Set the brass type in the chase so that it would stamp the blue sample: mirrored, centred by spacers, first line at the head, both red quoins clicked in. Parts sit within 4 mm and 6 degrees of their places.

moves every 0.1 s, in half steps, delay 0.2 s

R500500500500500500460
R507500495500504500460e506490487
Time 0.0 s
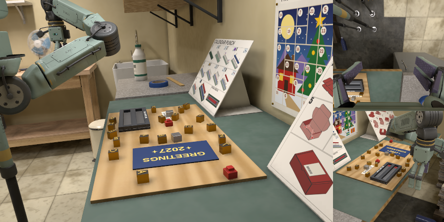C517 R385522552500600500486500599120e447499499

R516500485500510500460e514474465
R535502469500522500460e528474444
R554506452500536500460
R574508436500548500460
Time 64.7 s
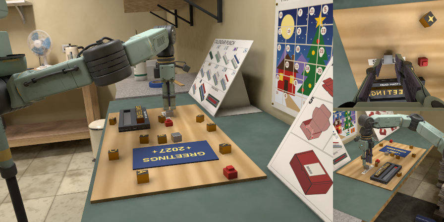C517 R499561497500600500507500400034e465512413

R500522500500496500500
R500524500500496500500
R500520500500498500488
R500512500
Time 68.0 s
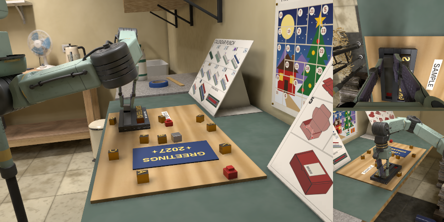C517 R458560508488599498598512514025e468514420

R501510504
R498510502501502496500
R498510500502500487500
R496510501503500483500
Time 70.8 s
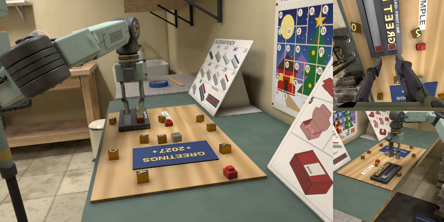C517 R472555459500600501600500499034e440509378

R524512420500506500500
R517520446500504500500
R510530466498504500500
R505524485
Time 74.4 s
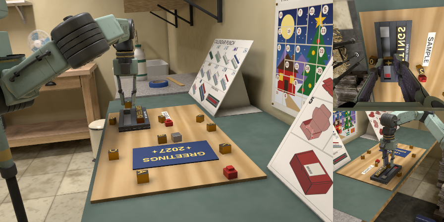C517 R462554491496600499599505510025e455499402

R494520521
R497530515
R499522508
R500508502
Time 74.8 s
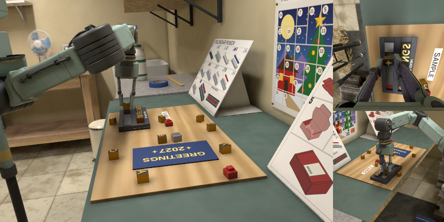C517 R459558501488599498598512513025e462504411

hold
hold
hold
R499500504
R499504506
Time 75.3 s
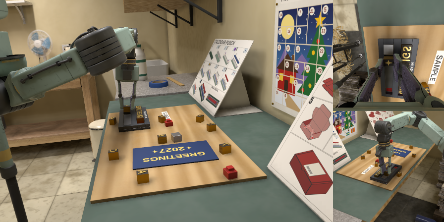C517 R459560501488599498598512513025e463505412

R499508506
R501510504
R500510502500500498500
R498510500503500491500
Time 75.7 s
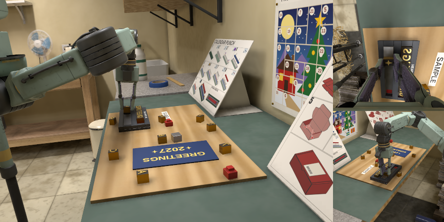C517 R459562503488599498598512513025e463505413

R496508499503500483500
R496508499503500481500
hold
hold
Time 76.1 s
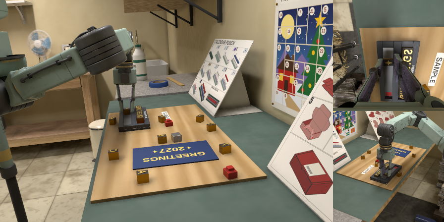C517 R458564502497600500599503514025e463505412

R500500500500500500500
hold
R498500500500500498510
R500500500500500500506
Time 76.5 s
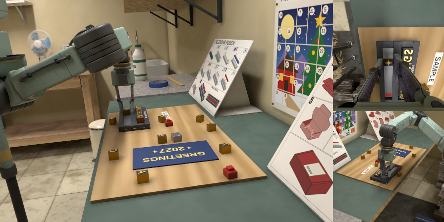C517 R458564502499600500599501514025e462504412

hold
hold
R500498500
R500486500
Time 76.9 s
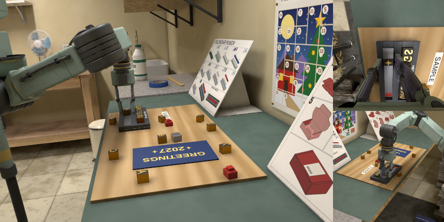C517 R458564503500600500599500514031e462503412

R500472500500500498503
R507468493
R515470481500498500500
R531478460
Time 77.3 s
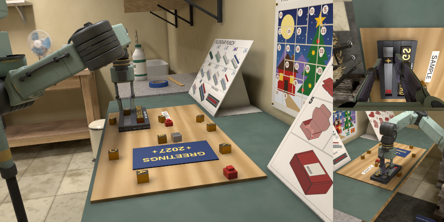C517 R458560502500600500599500514034e462502412

R547486443500498500500
R561490424500496500500
R575488409500494500500
R578490405
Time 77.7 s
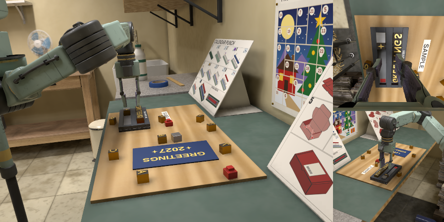C517 R466556493500600500599500515034e458502405

R578492403498496500500
R577496401498494500500
R578498403498494500500
R578498405500494498500
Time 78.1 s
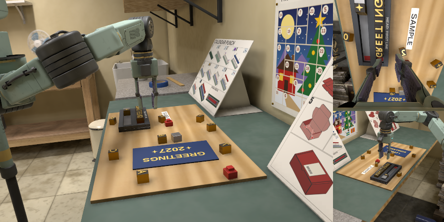C517 R483554472500600500598500519034e451507390

R580500402e471492473
R578502403498496498500e474480482
R580502402498494498500e486492488
R580504404500494498500
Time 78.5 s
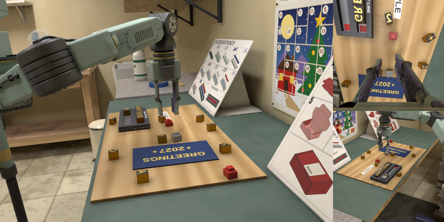C517 R500554451500600501597500523034e445510382

R580508402500496498500
R580510404498496498500
R577512409498494498500
R567512421
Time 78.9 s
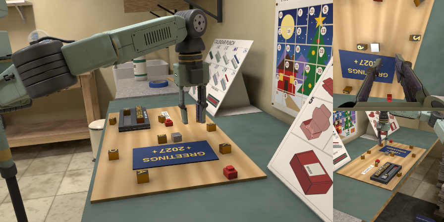C517 R518555429499600501596500526034e443510381

R555512433500496498500
R539518456
R526528473
R514524489498500498500
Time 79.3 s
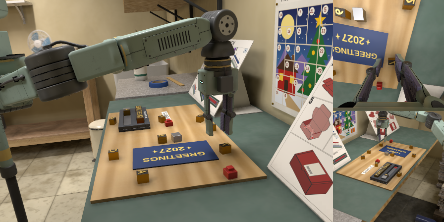C517 R531557413499600501596500530034e447513384

hold
hold
hold
R502514502
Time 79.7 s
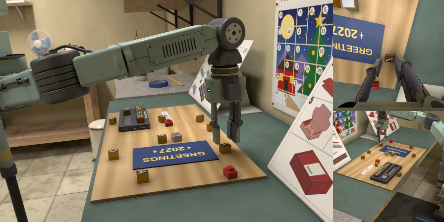C517 R533561411500600500595500530034e448515384

R504524501
R502526502
R500518502500500500488
hold
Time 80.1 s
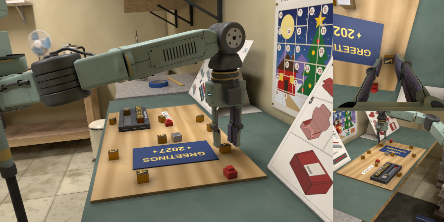C517 R534565411500600500595500530034e449516384

R500502500
hold
hold
hold
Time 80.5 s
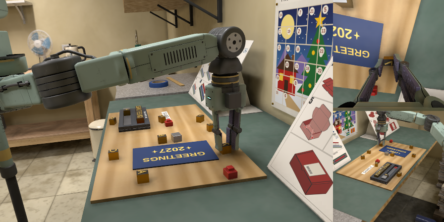C517 R534566411500600500595500530025e449517384

R500496500500500500496
R500478500
R498456502
R490450512
R480454524500502500500
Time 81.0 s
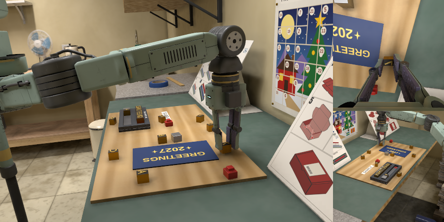C517 R534565411500600500595500530025e449516384

R463466543500504500500
R446474563500504500500
R429482582500504500500
R417488594500506502500
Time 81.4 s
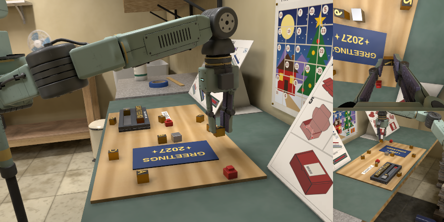C517 R529555416500600500596500528025e447511384

R414492599500506502500
R415492601502506502500
R411494606502506502500
R411496606502506502500
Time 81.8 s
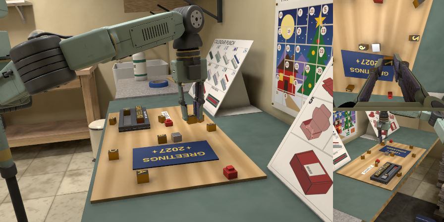C517 R513552435501600499597499525025e442508381

R411500606
R415502601500506502500
R411506604500506502500
R413506603502506502500
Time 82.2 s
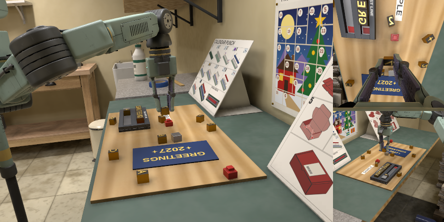C517 R494551457501600500598499521025e443504383

R411508606501506506500
R415510601500506510500
R426512585500504512500e544502563
R443512565500504512500e546530553
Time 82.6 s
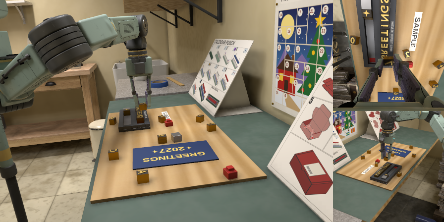C517 R474553479499600499599501517025e450499393

R462512546500502512500e538534540
R477514531500502510500
R489522518
R496528513500500502500
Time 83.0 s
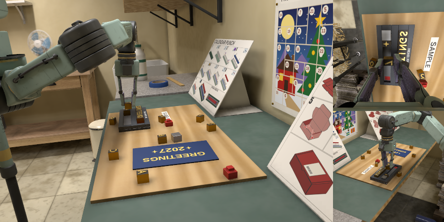C517 R461555494491600498599509514025e459502405

R499520508
hold
hold
hold
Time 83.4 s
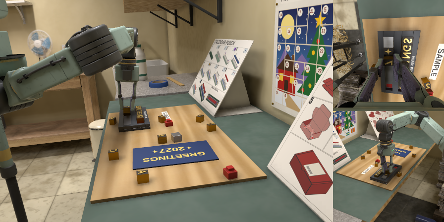C517 R460560497488599498598512513025e461504408

R498500502
R499504506
R499506506
R501508504
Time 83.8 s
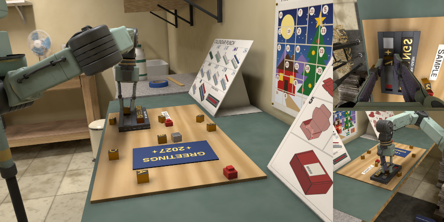C517 R459561497488599498598512514025e461504408

R500510502502500498500
R498510500503500491500
R496508501501500486500
R496508501501500484500
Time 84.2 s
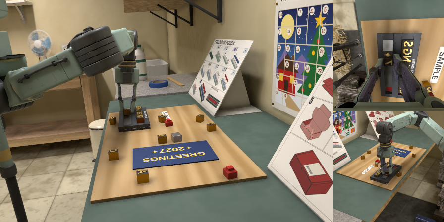C517 R459562498489599499598511514025e462505409

R498506500502500487500
R498504500
hold
R500500500
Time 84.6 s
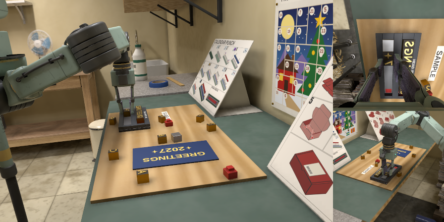C517 R459564498500600500599500514025e460503408

hold
R500500500500500500510
R500500500500500500506
hold
hold
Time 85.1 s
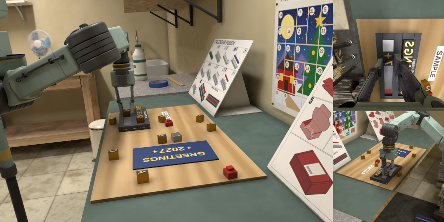C517 R459564498500600500599500514026e460503408

R500492500
R500476500
R504466497500504500503
R513470494500514500500
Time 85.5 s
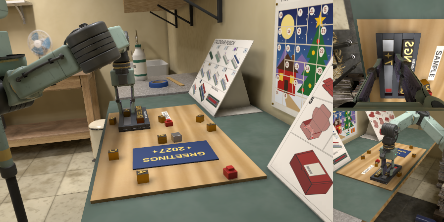C517 R459563498500600500599500514031e460503408

R528478485500528500500
R544486476500546500500e492508479
R561492467500564500500e493520475
R574496460500578500500e487506474
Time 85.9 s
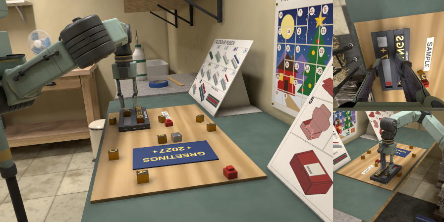C517 R462558497500600500600500503034e458499406

R579498455500582500500e482490477
R583502454500586500500
R574506460498578498500
R563506466498566498500e495496493
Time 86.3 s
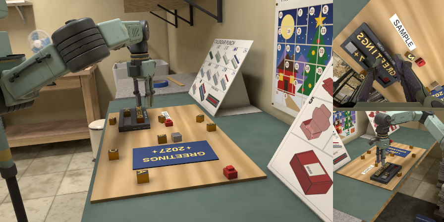C517 R477556488500600500587501451034e456501401

R544512476500546498500e504524491
R528526485500530498500e508536490
R515526493500516498500
hold
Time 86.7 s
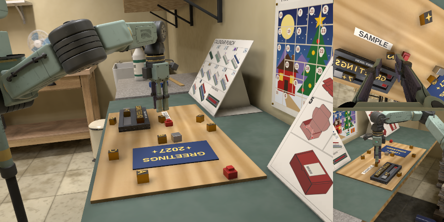C517 R491559481500600500551500414034e454502398

R500502500500500500500
hold
hold
R498512500500500500500
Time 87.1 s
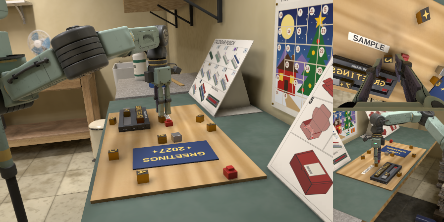C517 R492561480500600500547500412034e455505398

R498524500
R498524500500502500500
R500518502500502500488
hold
